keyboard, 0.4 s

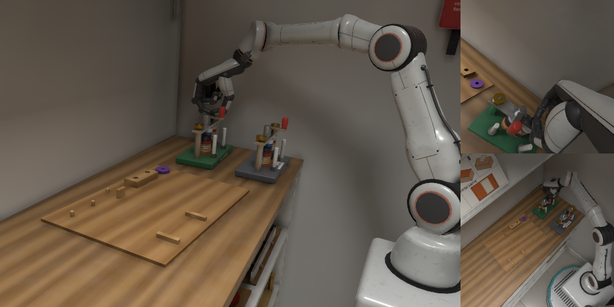R -36 285 1232, 1 100 0, -96 1 28, 0, tips 24 56 154, 27 73 157, 9 61 99, -14 57 89, -30 57 80. Base. Camera 1276, 3 31 95, 100 -9 0

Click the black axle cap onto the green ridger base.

> d1 f11 thumb 1 3 -2 index 1 -3 -2 middle 0 1 0
